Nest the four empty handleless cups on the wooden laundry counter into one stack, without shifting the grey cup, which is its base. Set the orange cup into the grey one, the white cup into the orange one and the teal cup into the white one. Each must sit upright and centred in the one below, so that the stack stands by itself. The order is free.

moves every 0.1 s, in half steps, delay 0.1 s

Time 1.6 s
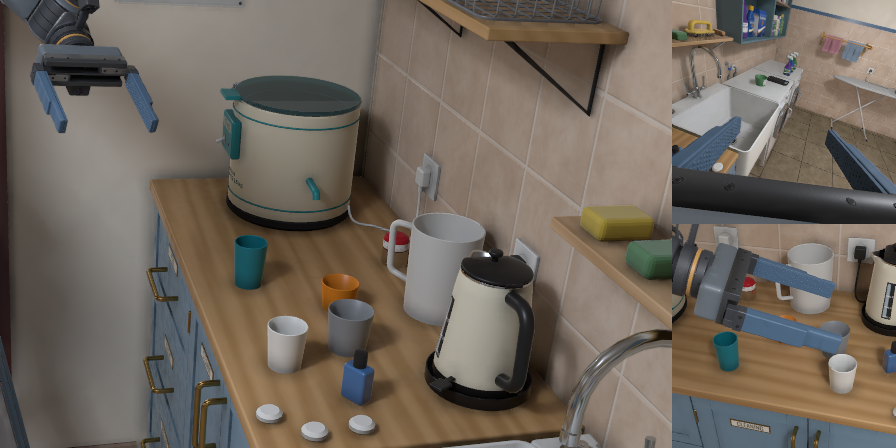C523 R427625616546534418414493449128e304552699

hold
R516510517502498501500
R539528545503494503500
R560542567505492506500
R567548578507490506500
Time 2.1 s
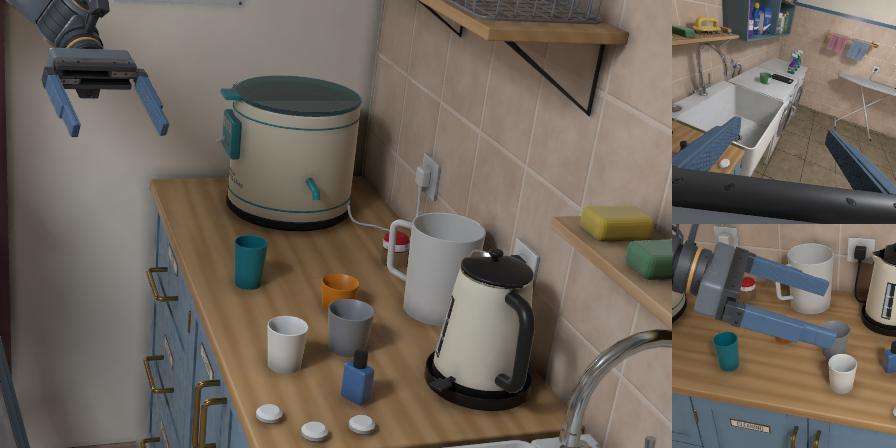C523 R434629624548537420416492446128e310551696

R572550581507486506500
R572552581508484507500
R572552583510484507500
R572552583510484507500
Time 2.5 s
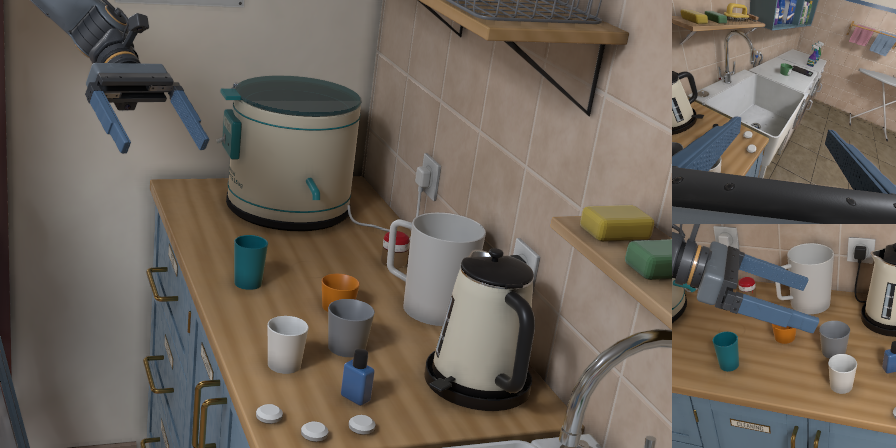C523 R447639639552543426421491439128e320550694

R572552583510482507500
R574552584510482507500
R572550583510482507500
R572552583510482507500
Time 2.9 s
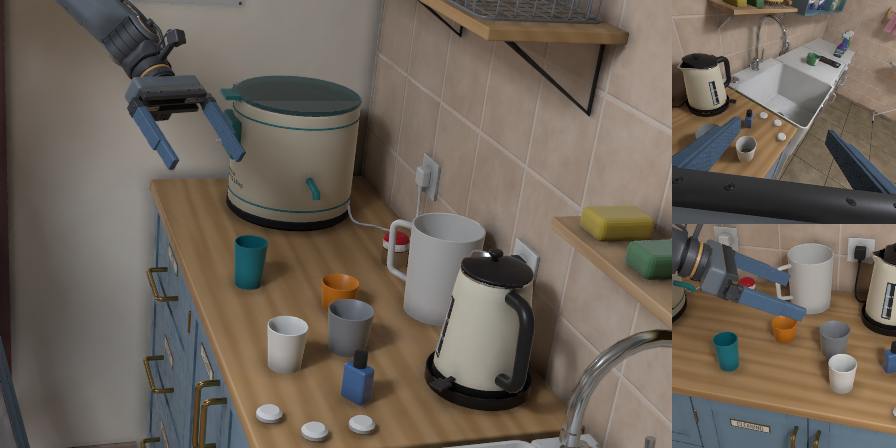C523 R465651658559551437430492429128e339551696

R570552583512482508500
R571552585512480510460
R571550585510482509460
R571550585510482507460
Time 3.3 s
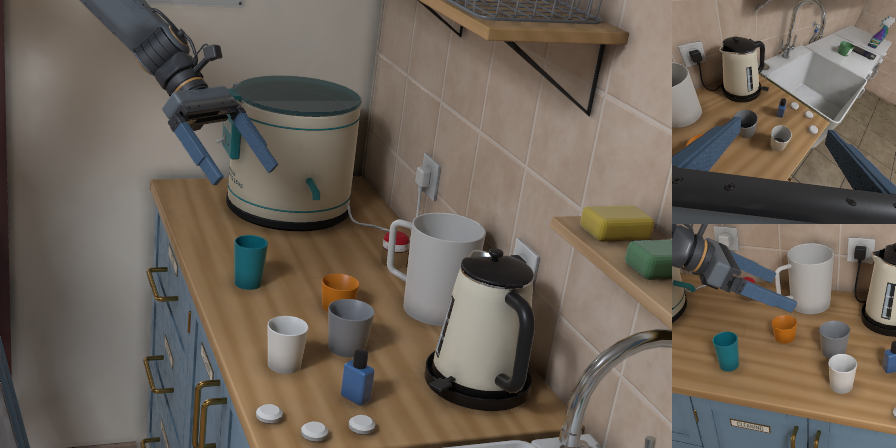C523 R480661675562559449440494420128e353555699

R569552585510482507500
R568552582510482507460
R570552583510484507460
R568552580509486505460
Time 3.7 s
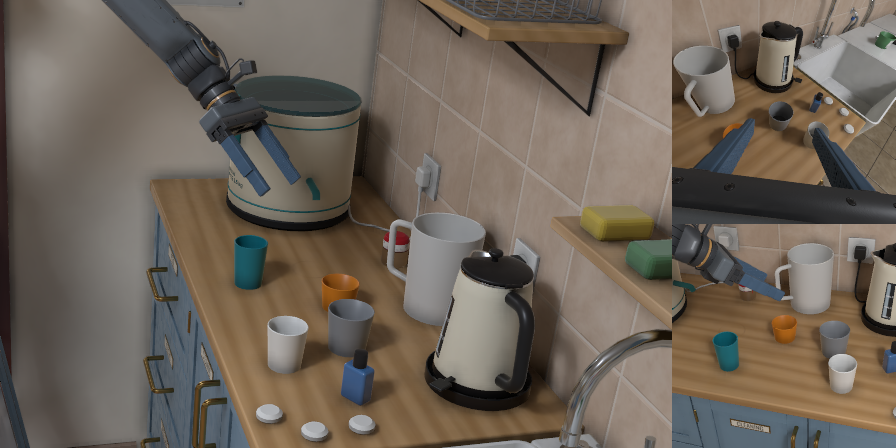C523 R493671690564565459449496414088e364559703

R562552574507486504460
R556550566507488504460
R547544555505492504466
R538538548506494502500
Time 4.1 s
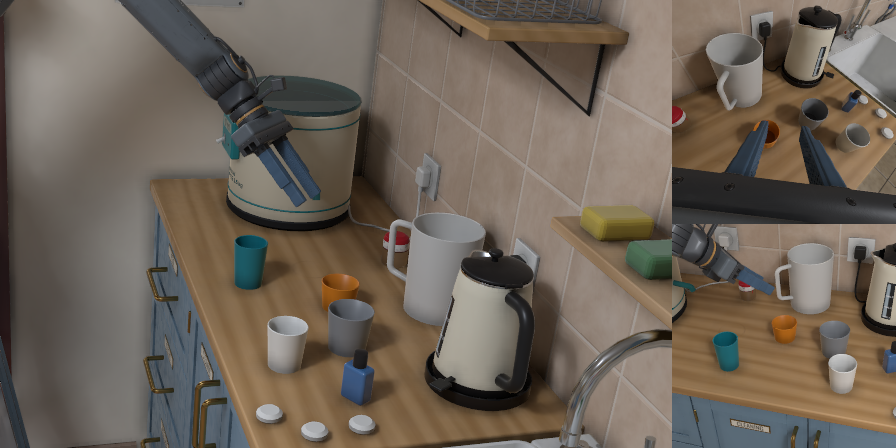C523 R507683706564570468456499410048e380568709

R525526530504496501500
R511510512
R503502503
hold
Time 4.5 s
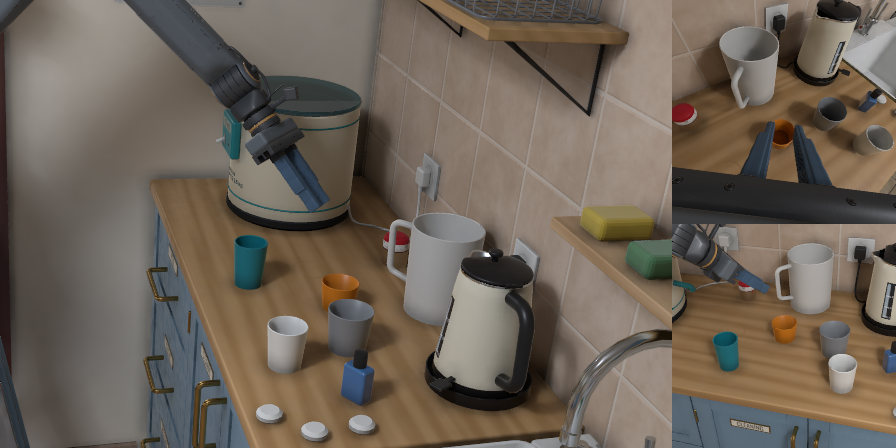C523 R510686710564570470458500409029e384571711

hold
hold
R515532490
R532566482
R543590479
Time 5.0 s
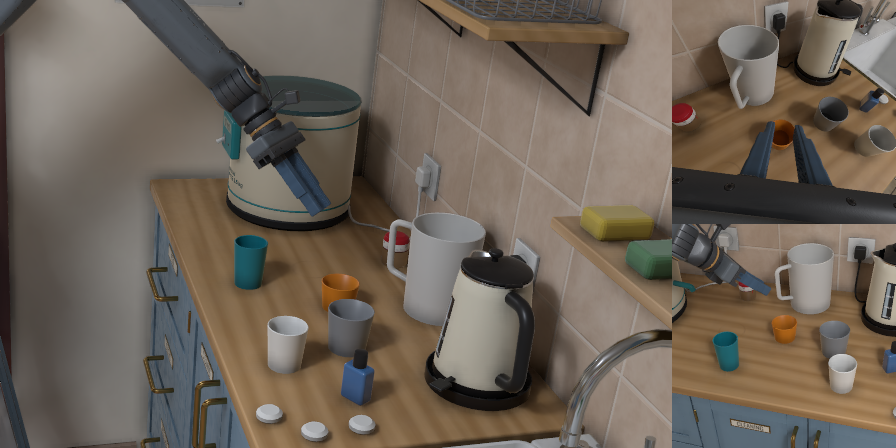C523 R513693708564571470458500409029e389575711

R541584481
R539578482
R534570483
R529558486
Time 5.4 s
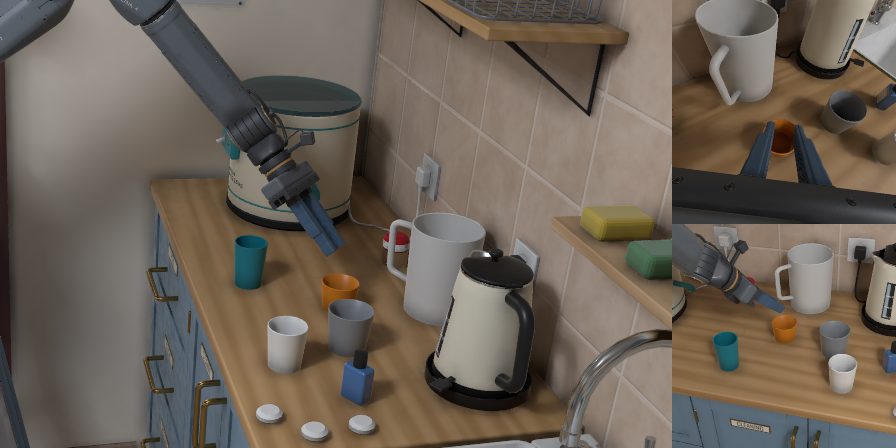C523 R521709704564571470458500409029e401586711

R524548488
R512528493
R505510497
hold
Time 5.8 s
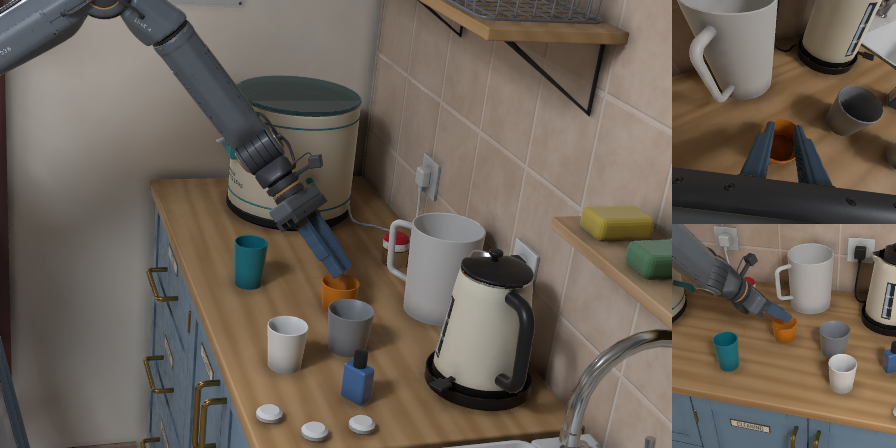C523 R524716703564570470458500409029e405591711

hold
R504514499
R509526498
R507532498
R502524499500500500516
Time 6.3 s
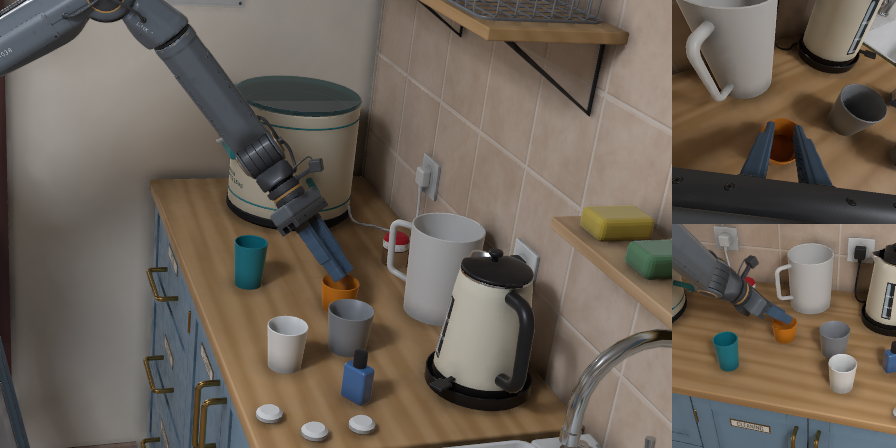C523 R525720702564571470458500409029e408594711

R500514500
hold
hold
hold
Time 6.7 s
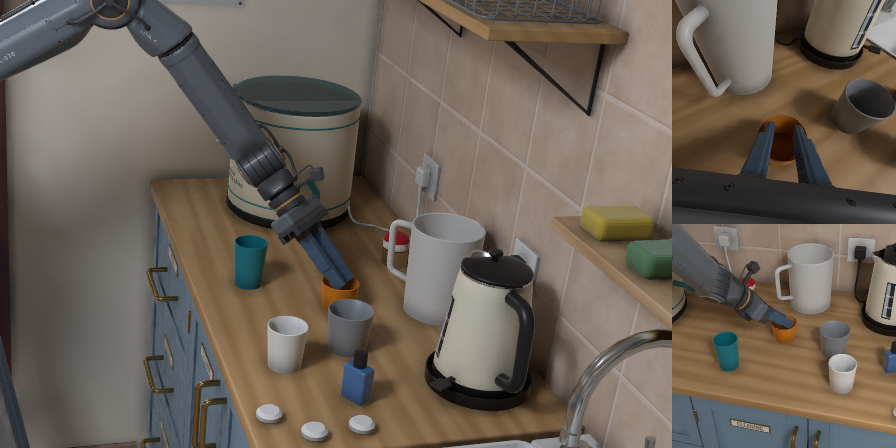C523 R526722702564571470458500409029e408595711

hold
hold
hold
R501468498
R501436496500504500500
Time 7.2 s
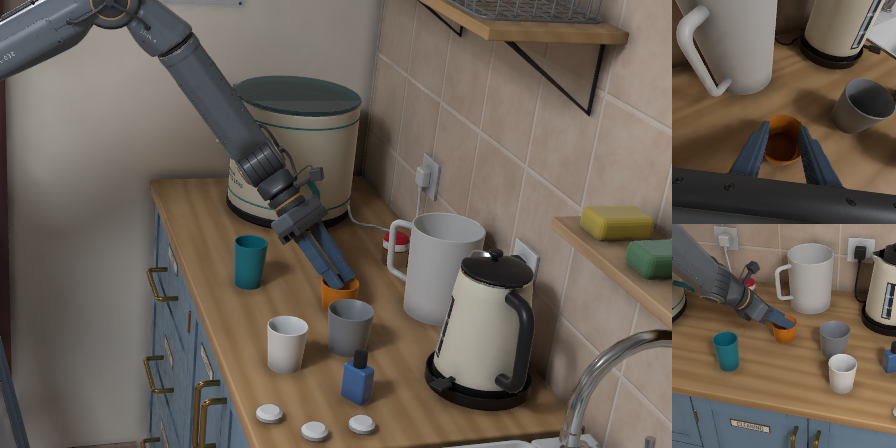C523 R525722702564571470458500409043e408595711

R501404488500510500500
R501398475500516500500
R505400447500520500500
R508420423500522500500
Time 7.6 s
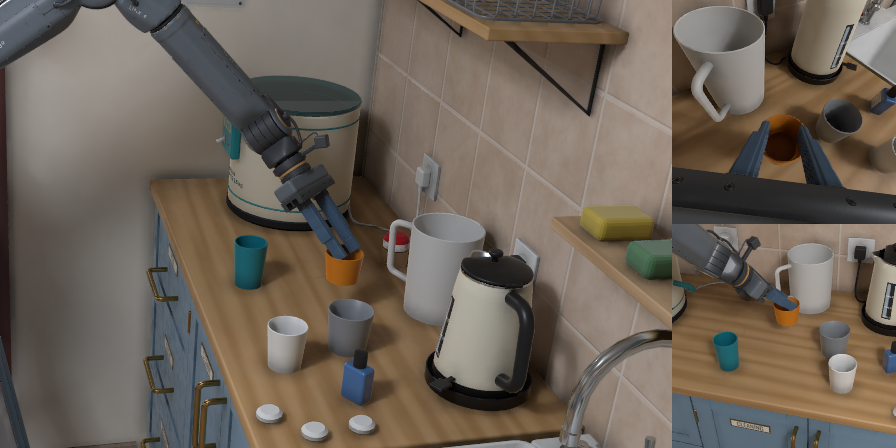C523 R526700697561570464449500414043e400585709

R512448401498522499500
R511474391498522499500
R514494394500520500500
R511500403500516500500
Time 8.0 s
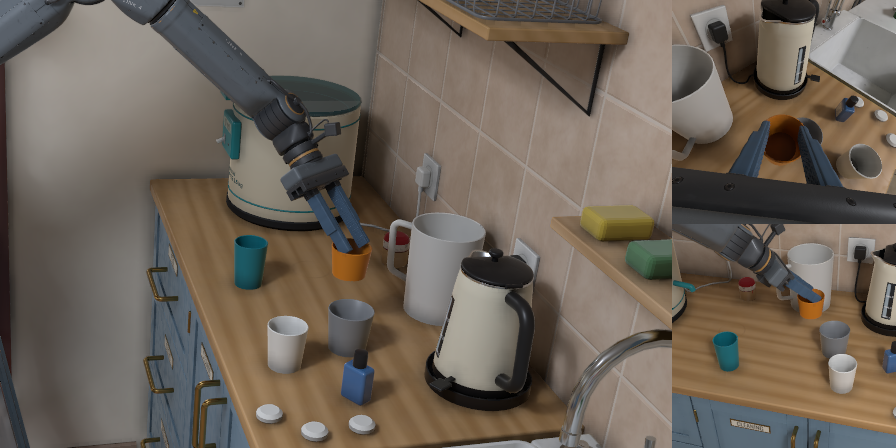C523 R528693676555570455437500423043e401585701

R510512424498512499500
R507520442498508499500
R505514468
hold
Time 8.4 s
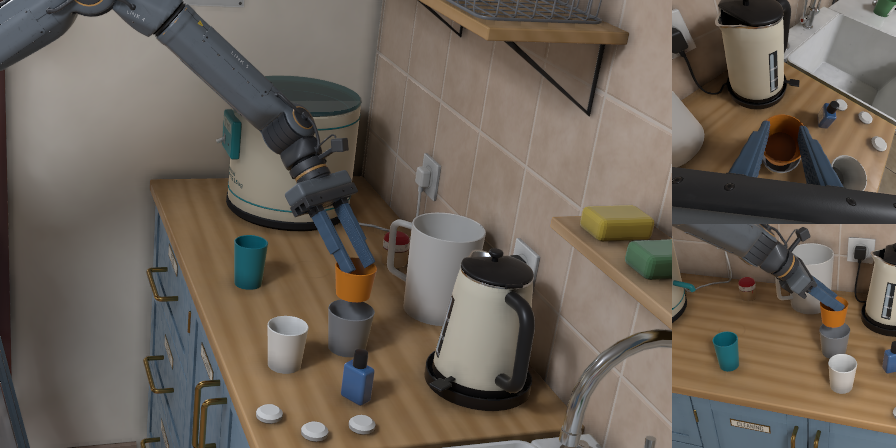C523 R529696663552570452432500427043e404588697

hold
R499500502
hold
R500504500
R499518502
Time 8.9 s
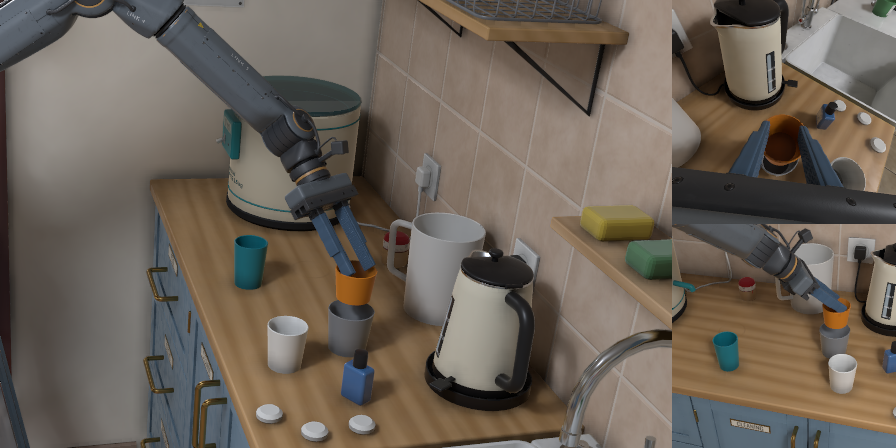C523 R529696663552570451432500427043e404588697

R499538502
R499552502
R500560500
R500558500
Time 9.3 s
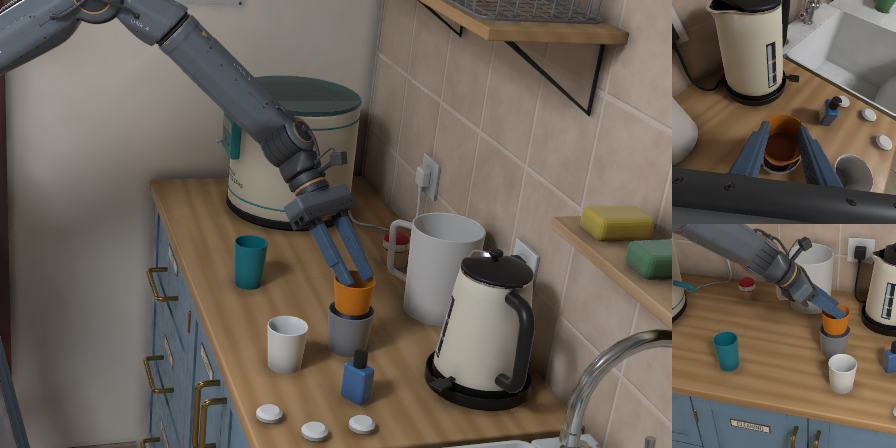C523 R529704663552570451432500427043e408593697

R500552500
R500540500
R500532500
R500516500
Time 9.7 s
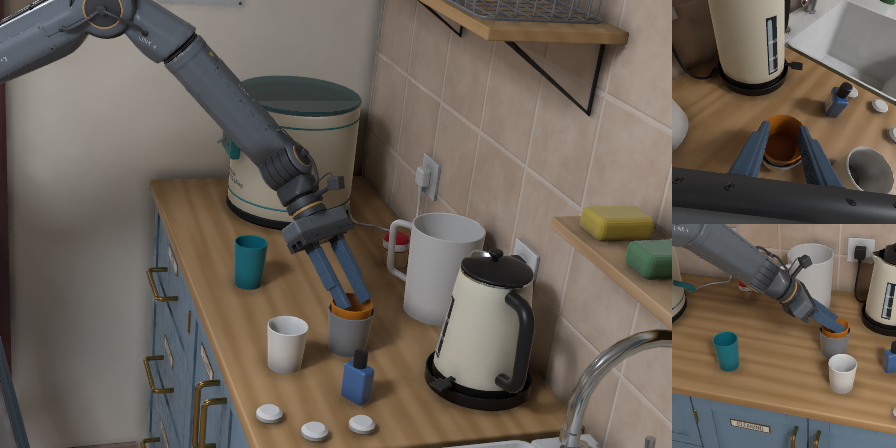C523 R529715663552570451432500427043e411597697

hold
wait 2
R500500500
R500504500
R500508500
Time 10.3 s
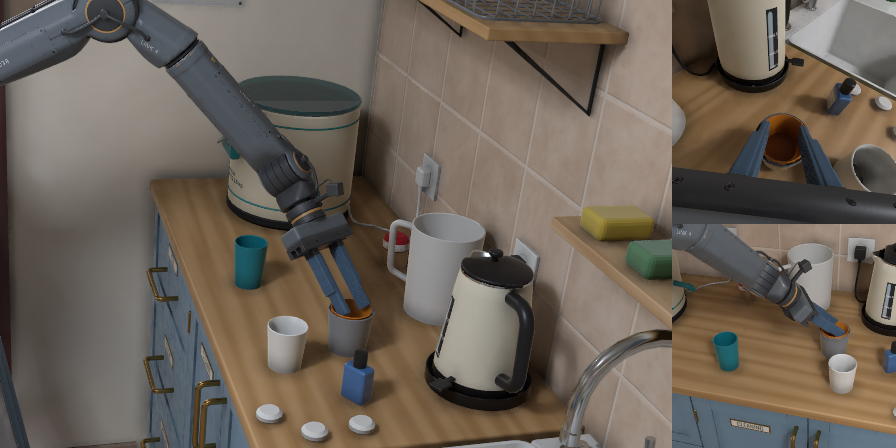C523 R529716663552570451432500427043e412598697

R500510500
R500510500
R500500500
hold
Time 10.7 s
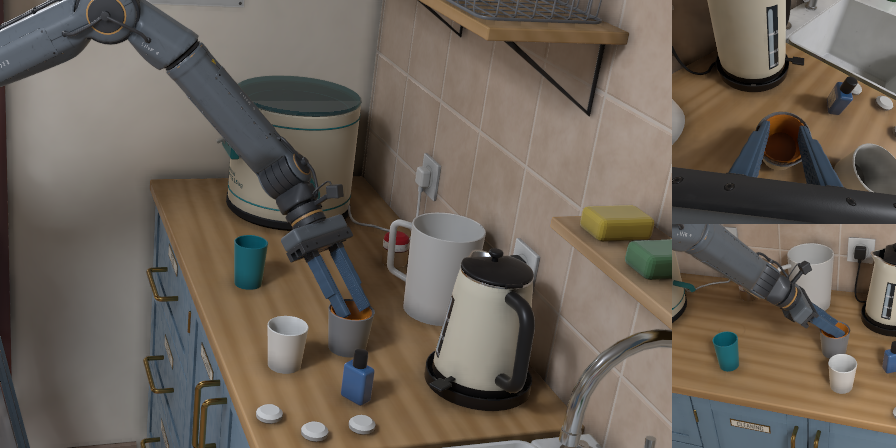C523 R529717663553570451432500427043e412598697

hold
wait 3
R500500500500500500490
R500500500500500500490
R500500500502500501490
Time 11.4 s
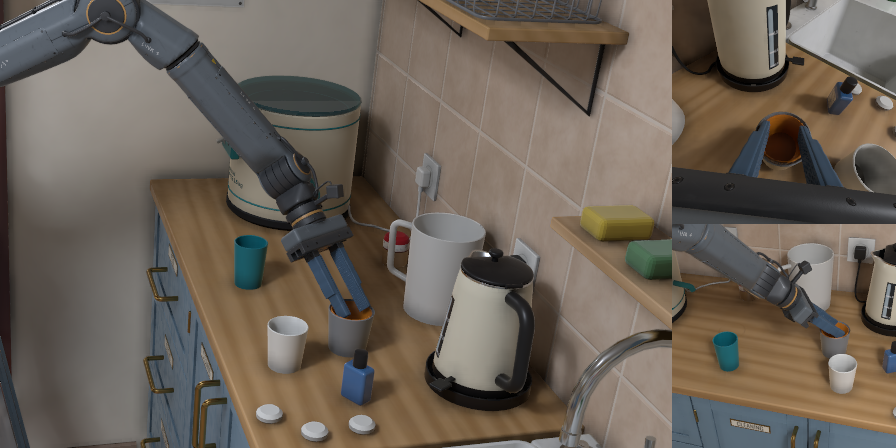C523 R529717663552570451432500427042e412598697

R500500500502500501490
R500498500500500500500
hold
hold
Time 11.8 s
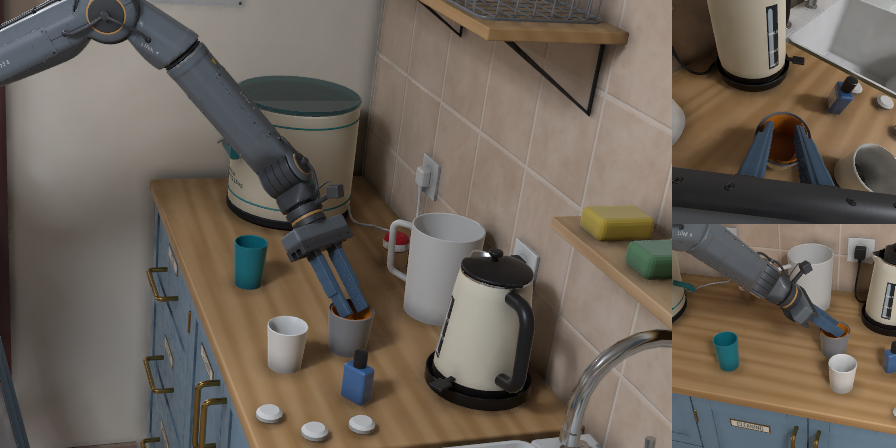C523 R529717663552570452432500427032e412598697

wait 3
R497474497
R490448493500500500540
R464444475499500498540
R434462456497500497540
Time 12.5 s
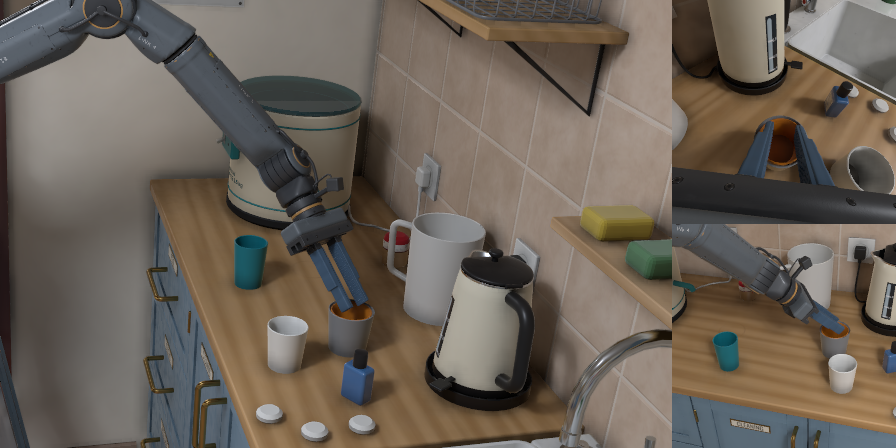C523 R528710662553570452432500427032e407592696

R415478442495500494540
R413490441495500494540
R422504446495500496523
R432510453495502496500
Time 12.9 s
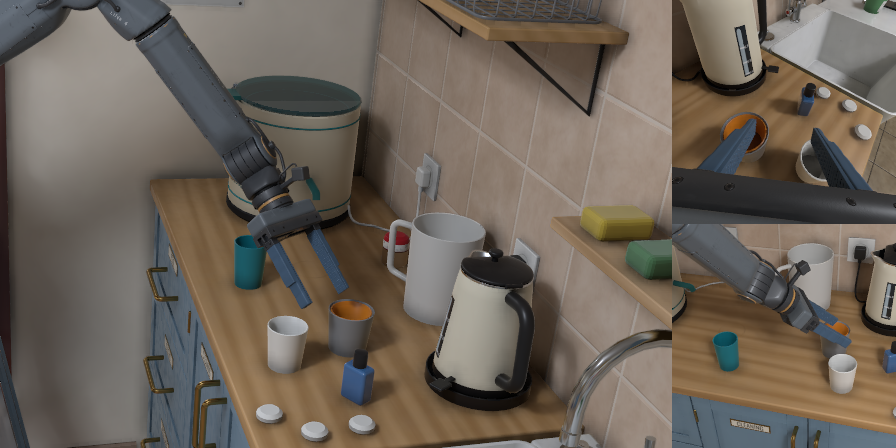C523 R511706651555566450433500426096e398581691

R446520464
R462524474
R481518486498500499500
R493508496
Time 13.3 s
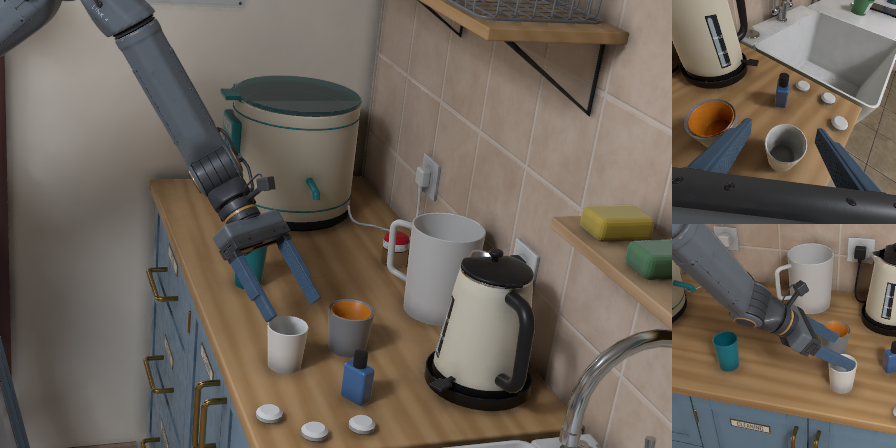C523 R500710645556565448432500427096e397580688

hold
hold
R504516495
R507532492
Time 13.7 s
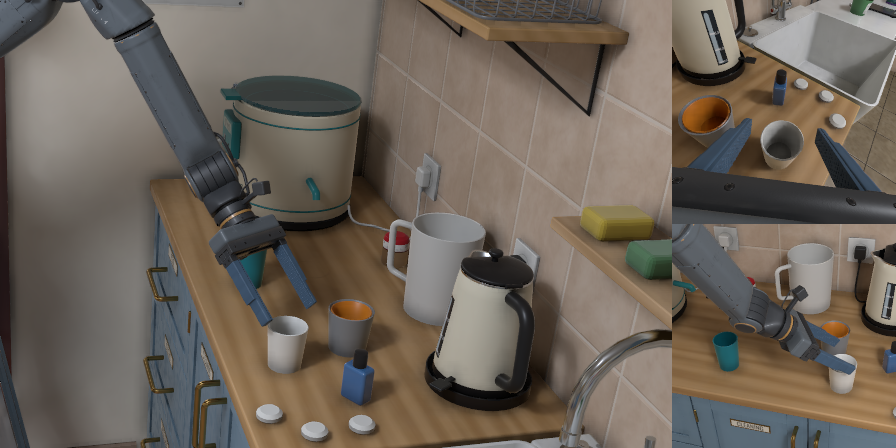C523 R500711644556564448432500427096e398581688

R507538492
R503532497
R502520501
hold
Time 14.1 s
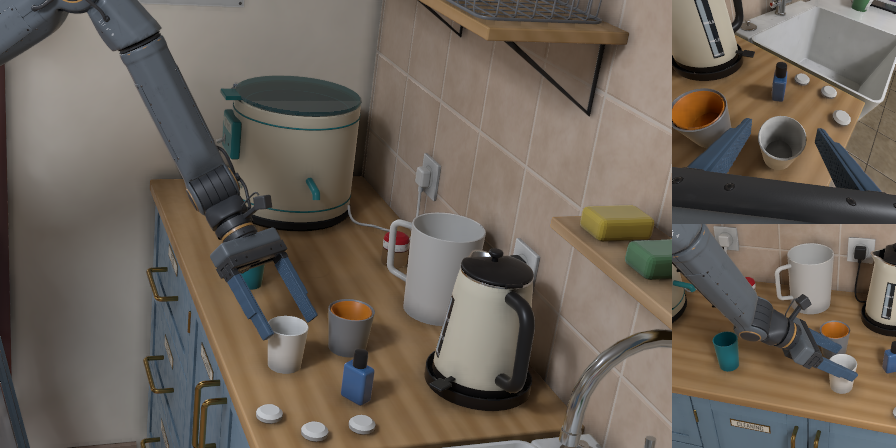C523 R501718643556564448432500427096e402586687

hold
R500498500500500500468
hold
hold
hold
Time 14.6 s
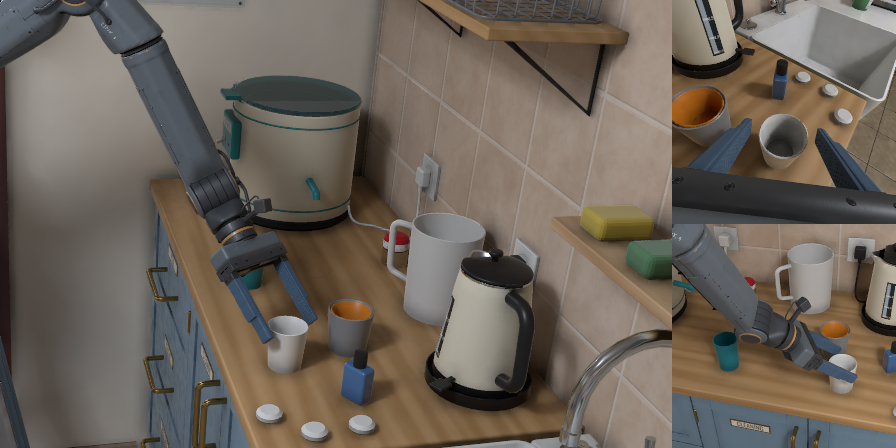C523 R501718643556564448432500427096e402586687

hold
hold
hold
hold
R500500500500500500493
R500500500500500500504
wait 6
R500472500
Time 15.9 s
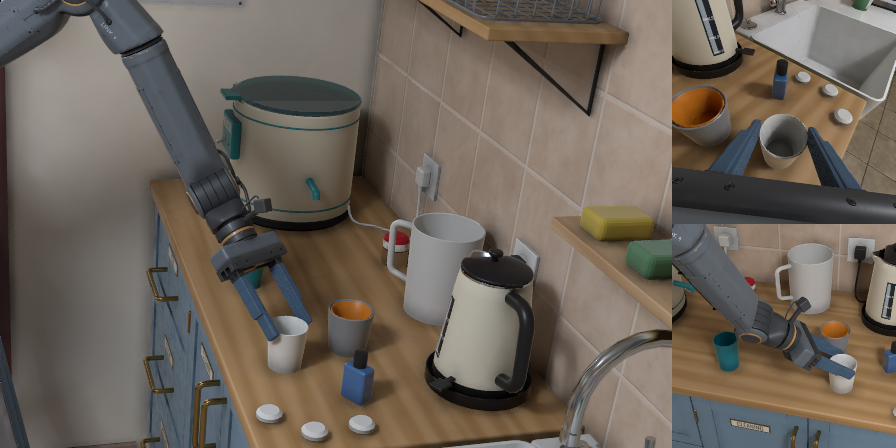C523 R501718643556564448432500427070e402586687

R500442500500498500500
R503414503502496501500
R512404508502494501500
R533404524500494500500
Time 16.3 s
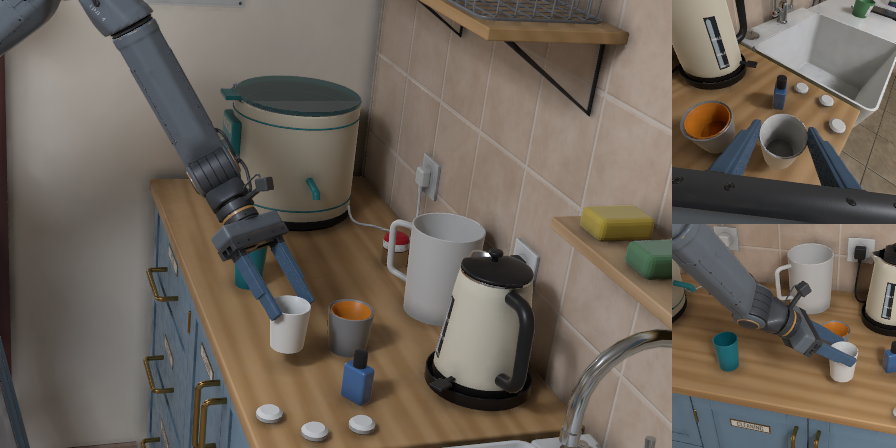C523 R502703644558564450434500425070e393577688

R553422540500492500500
R570454554500492500500
R579478558500492500500
R579498558500492500500
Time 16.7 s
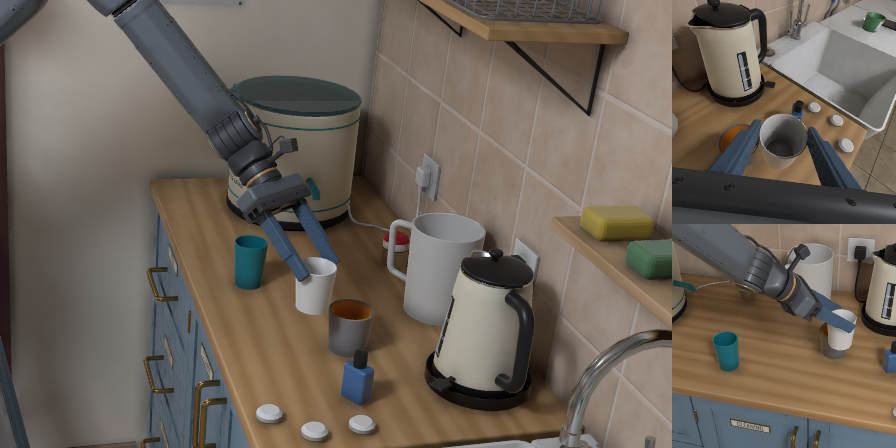C523 R516692654560565453438500422070e393577692

R570504552501494498500
R557512541501494498500
R542518533
R524512517
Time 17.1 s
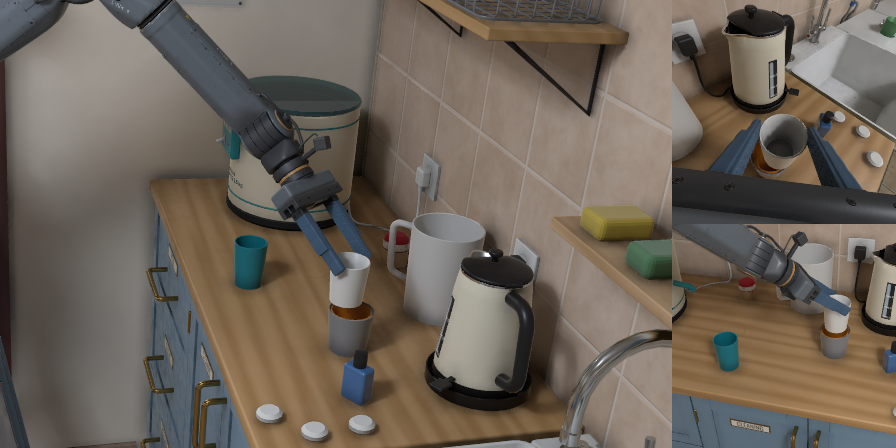C523 R527693662561565455441500419070e399582695

hold
R500500500
hold
R498504499
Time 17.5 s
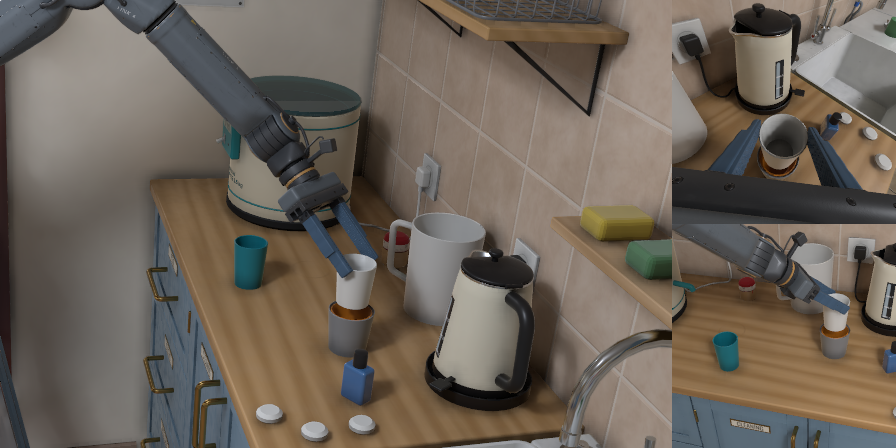C523 R529694663562564455441500419070e401585695

R500514500
R500530500
R502538501
R500538500
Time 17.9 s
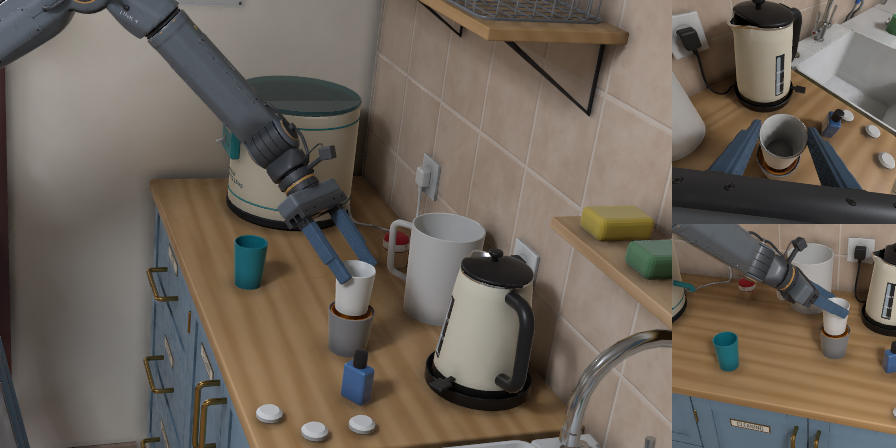C523 R529700663562565455441500419070e403587696

R500532500
R500528500
R500514500
hold
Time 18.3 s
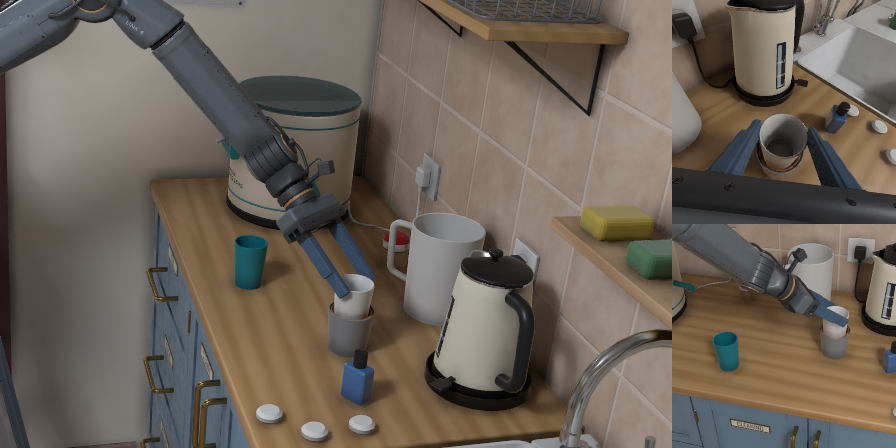C523 R529705663562564455441500419070e406590696

hold
hold
R500500500
R500504500
R500510500
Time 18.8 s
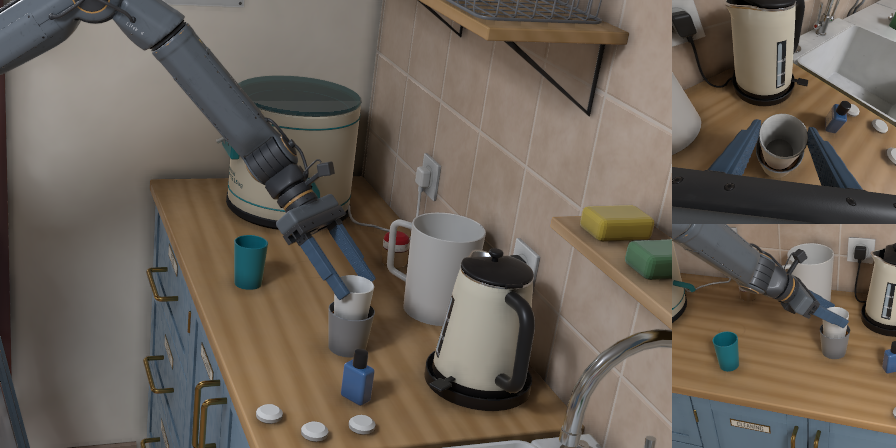C523 R529705663562564455441500419070e406590696

R500512500
R500512500
R500510500
R500510500
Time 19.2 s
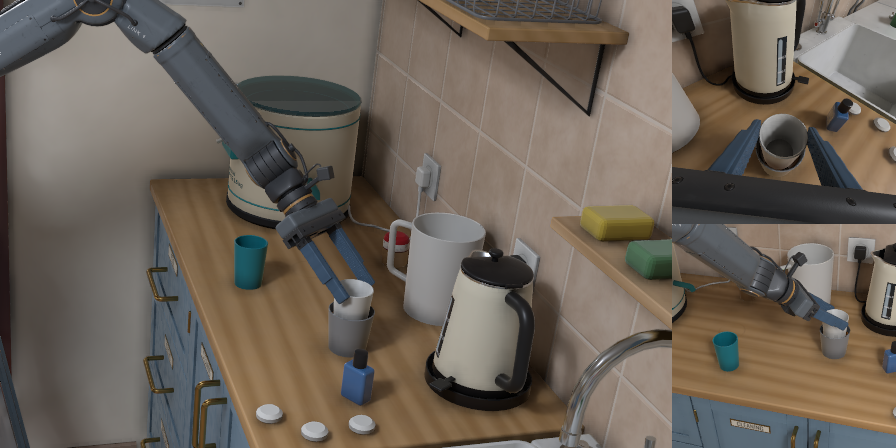C523 R529707663562565455441500419070e407591696

R500510500
R500510500
R500508500
hold
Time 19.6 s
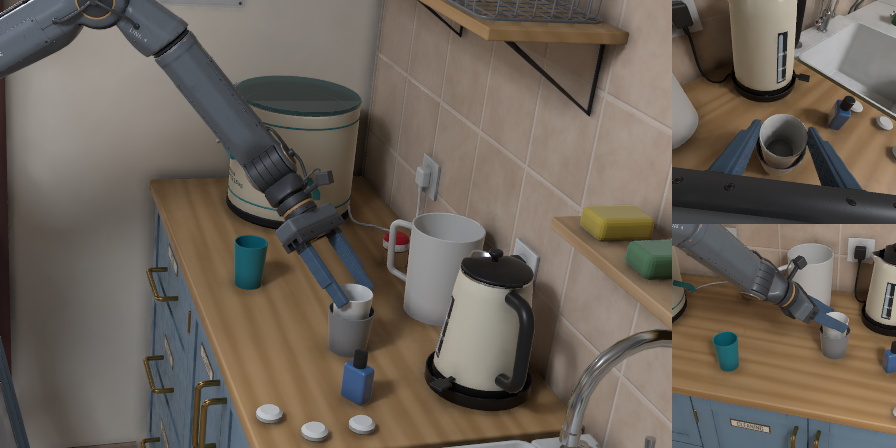C523 R529710663562564455441500419070e408592696

hold
hold
R498500499500500500523
hold
hold
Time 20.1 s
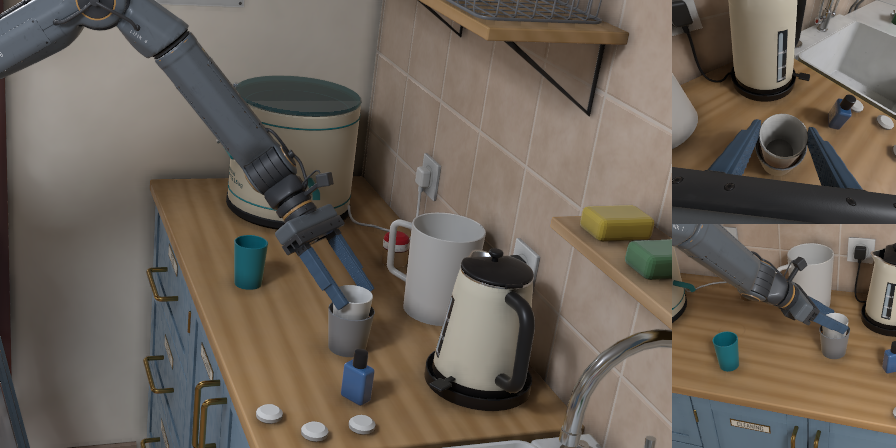C523 R529710663562564455441500419070e408592696

hold
hold
hold
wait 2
R500474500
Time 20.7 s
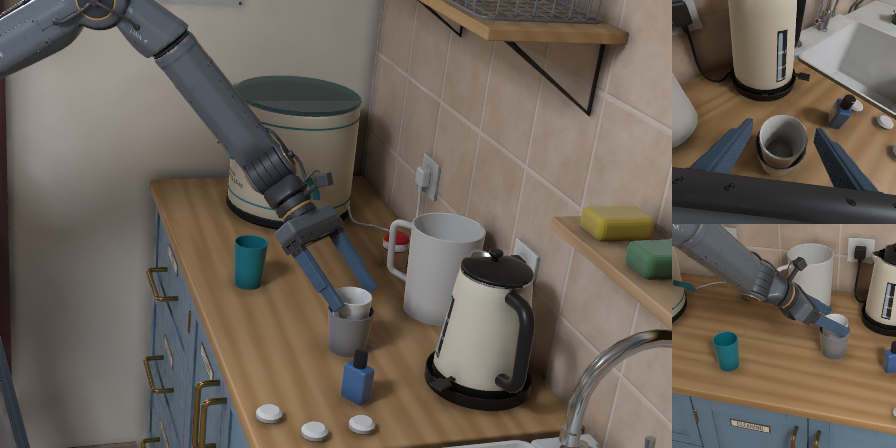C523 R529710663562564455441500419093e408592696

R496450505500498500500
R475444528500494500500
R453460553500490500500
R436478571500486500500
